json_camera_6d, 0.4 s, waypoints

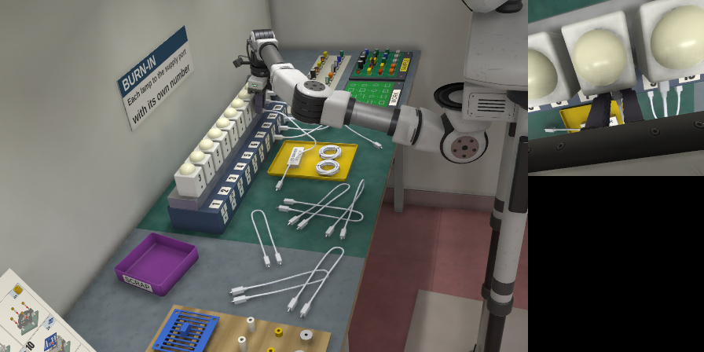R -12 -215 1741, -3 80 60, 32 -56 76, 16. Base. Camera 926, -13 -82 -56
{"arm": {"position": [-0.012, -0.215, 1.741], "rotation": [-0.947, -0.217, 0.235, 0.318, -0.561, 0.764], "gripper": 0.016}, "base": [0.000, 0.000, 0.000]}

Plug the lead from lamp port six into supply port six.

{"arm": {"position": [-0.012, -0.220, 1.735], "rotation": [-0.950, -0.214, 0.225, 0.309, -0.563, 0.767], "gripper": 0.026}, "base": [0.000, 0.000, 0.000]}
